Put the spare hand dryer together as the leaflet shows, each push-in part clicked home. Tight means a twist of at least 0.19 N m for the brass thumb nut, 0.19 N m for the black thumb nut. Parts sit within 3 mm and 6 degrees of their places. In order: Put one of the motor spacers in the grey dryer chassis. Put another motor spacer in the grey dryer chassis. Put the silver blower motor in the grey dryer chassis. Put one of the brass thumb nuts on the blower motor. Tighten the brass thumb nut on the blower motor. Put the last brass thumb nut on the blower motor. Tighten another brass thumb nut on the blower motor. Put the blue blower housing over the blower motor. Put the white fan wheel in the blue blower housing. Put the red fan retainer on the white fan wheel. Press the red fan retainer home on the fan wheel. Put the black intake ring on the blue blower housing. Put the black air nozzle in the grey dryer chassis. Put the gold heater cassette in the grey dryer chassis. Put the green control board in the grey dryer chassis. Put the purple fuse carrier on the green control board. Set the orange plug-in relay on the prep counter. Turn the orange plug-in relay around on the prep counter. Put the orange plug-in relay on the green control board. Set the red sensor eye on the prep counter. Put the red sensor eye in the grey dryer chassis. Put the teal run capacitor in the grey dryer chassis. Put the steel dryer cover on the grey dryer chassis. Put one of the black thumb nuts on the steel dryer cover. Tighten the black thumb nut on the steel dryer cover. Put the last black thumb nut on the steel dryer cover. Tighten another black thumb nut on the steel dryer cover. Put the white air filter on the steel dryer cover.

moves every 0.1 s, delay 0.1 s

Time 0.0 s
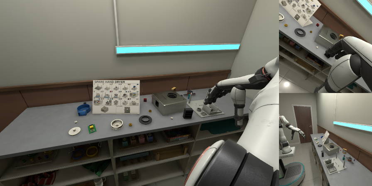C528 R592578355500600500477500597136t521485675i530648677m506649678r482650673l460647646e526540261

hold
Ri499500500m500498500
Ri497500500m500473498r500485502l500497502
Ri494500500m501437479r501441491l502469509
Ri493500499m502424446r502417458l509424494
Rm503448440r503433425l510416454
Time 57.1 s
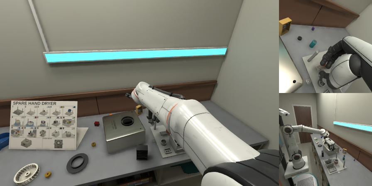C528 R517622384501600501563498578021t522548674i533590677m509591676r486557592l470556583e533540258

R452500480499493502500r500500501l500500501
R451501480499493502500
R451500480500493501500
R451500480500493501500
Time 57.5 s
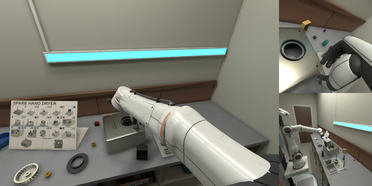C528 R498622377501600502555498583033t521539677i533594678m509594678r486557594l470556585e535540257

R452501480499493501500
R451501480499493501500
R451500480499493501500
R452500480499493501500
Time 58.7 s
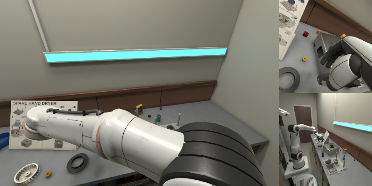C528 R433622350501600504528496596033t521539677i533594678m509594678r486557594l470556585e520540270

R452500480500493501500
R452500479499493501500
R452502480499493501500
R452507481500493501500
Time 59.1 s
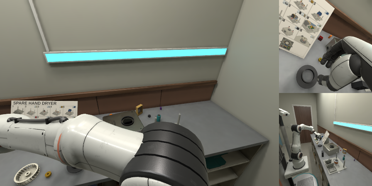C528 R412622341501600505518495598033t521539677i533594678m509594678r486557594l470556585e508543272

R455514482500494501500
R460525484500494501500
R469535487500495501500
R479542491500497502500
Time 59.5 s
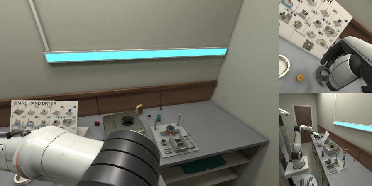C528 R392628333502600505509495599033t521539677i533594678m509594678r486557594l470556585e493548274

R489544495500498502500
R496536498
R499525499
R501511500
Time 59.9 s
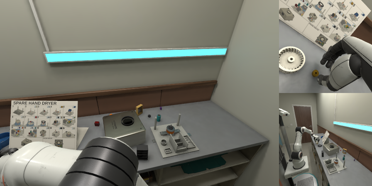C528 R386646331501600505505495600033t521539677i533594678m509594678r486557594l470556585e486553274

R502503500
hold
hold
hold
hold
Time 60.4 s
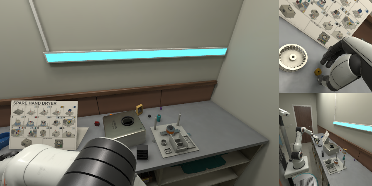C528 R386649331500600505505495600033t521539677i533594678m509594678r486557594l470556585e485553274

R502499501
hold
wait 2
R499506500
R497513501
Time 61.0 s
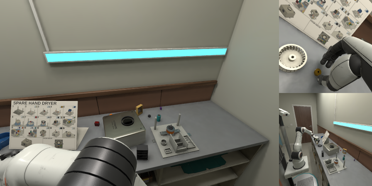C528 R386649331500600505505495600033t521539677i533594678m509594678r486557594l470556585e485553274

R498515501
R500513500
R501510499
R501508500
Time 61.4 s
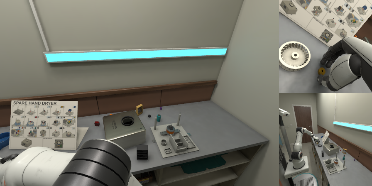C528 R385656331500600505505495600033t521539677i533594678m509594678r486557594l470556585e482555275

R501503500
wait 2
R502500500
R502499500
hold
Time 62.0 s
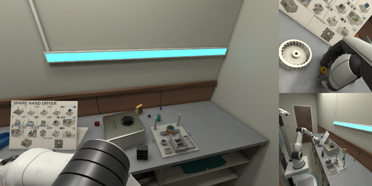C528 R385657331500600505505495600033t521539676i533594678m509594678r486557594l470556585e482555275

hold
Rt500503500i500498500m500498500
Rt500505500i500496500m500496500
Rt500505500i500495500m500495500
Rt500505500i500495500m500495500
Rt500504500i500495500m500495500
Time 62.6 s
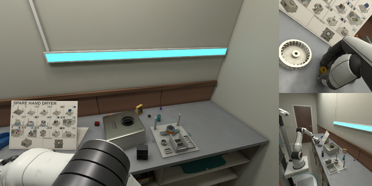C528 R385657331500600505505495600024t521543677i533589678m509589678r486557594l470556585e482555275

Rt500504500i500495500m500495500
Rt500499500i500495500m500499500
Rt500504499i500499499m500499499
Rt501510497i499498498m500497498r500500496l501500497
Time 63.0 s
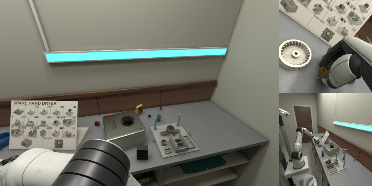C528 R385657331500600505505495600019t521544677i534584678m509586678r486557594l470556585e482555275

Rt501516496i499496498m500494498
Rt501515496i499494498m500494498r500500496l501501496
Rt501513496i499493498r500500496l501501496
Ri499492498m500493497r500500496
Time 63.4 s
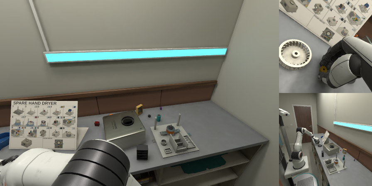C528 R385657331500600505505495600016t522548676i534586678m509586678r486557589l470557580e482555275

Rr500501496l500501497
Rr500501496l500501497
R501498500
R501492500r500501496l500501497
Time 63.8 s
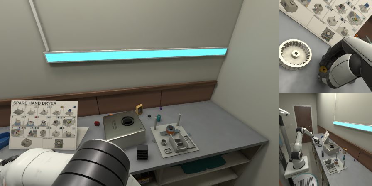C528 R385657331500600505505495600016t522548676i534585678m509586677r486558584l470558576e482555275

R501484500
R501473500r499501497l500501497
R503462501
R508453503500499500500r499502498
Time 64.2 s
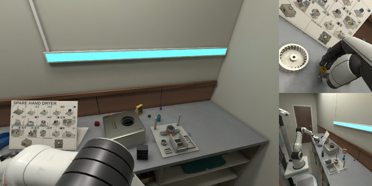C528 R385648331500600505505495600016t522548676i534585678m509586677r486559581l469559573e484554274

R515451506
R525454510500498500500
R534461514500497500500
R542472517500496499500
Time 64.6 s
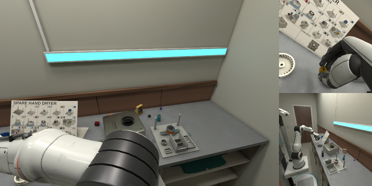C528 R393628335500600505503495600016t522548676i534585678m509586677r485560579l469559572e494548273

R547482519500496499500
R549492520500496500500
R550496520500496500500
R551498520500497499500
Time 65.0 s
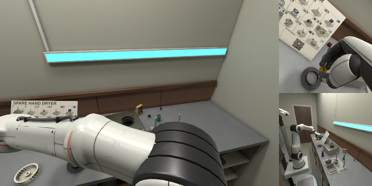C528 R416622344499600505495495600016t522548676i534585678m509586677r485560579l469559572e518540270

R551499521500496499500
R550499521501496500500
R551499520501496500500
R551499520500496499500
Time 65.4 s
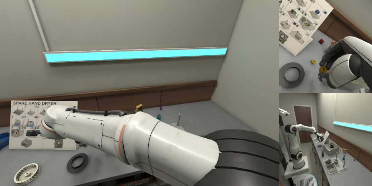C528 R438622353499600505488495599016t522548676i534585678m509586677r485560579l469559572e533539263

R550499520500497499500
R551499521501497500500
R551499521501496500500
R551499521501496499500
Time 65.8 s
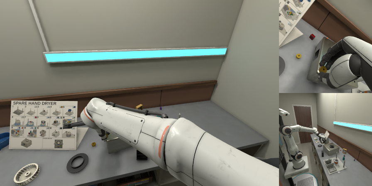C528 R458622361498600504483495598016t522548676i534585678m509586677r485560579l469559572e540540256

R550499520501496499500
R551499521501496499500
R551499521501497499500
R551499521500497499500
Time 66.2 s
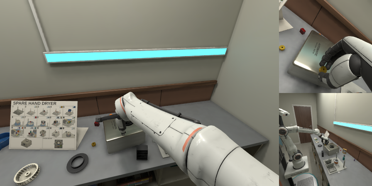C528 R480622371498600505476495597016t522548676i534585678m509586677r485560579l469559572e541542247

R550499520500496499500
R551499521501496499500
R550500521501496499500
R550500520500496499500
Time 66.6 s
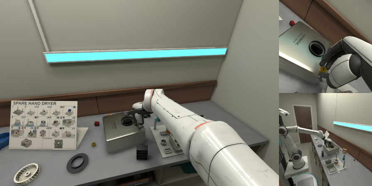C528 R504622381497600504470495595016t522548676i534585678m509586677r485560579l469559572e533541247

R551500520500496499500
R551502521501496499500
R549506520501496499500
R545517518500496499500
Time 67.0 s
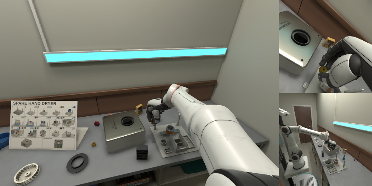C528 R524622389497600505464495593016t522548676i534585678m509586677r485560579l469559572e530540255

R540528516500497499500
R528538511500498499500
R517542506
R507536502
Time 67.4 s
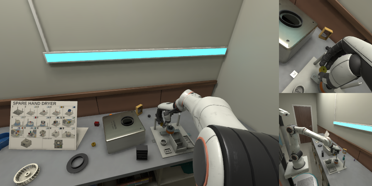C528 R539636395497600504460495592016t522548676i534585678m509586677r485560579l469559572e532540269

R501525499501500499500
R499512498
hold
hold
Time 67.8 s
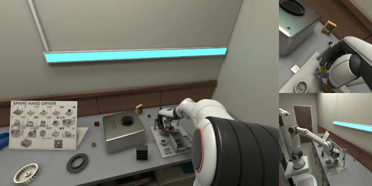C528 R540645396498600504460495591016t522548676i534585678m509586677r485560579l469559572e534540274

hold
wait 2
R499499499
hold
hold
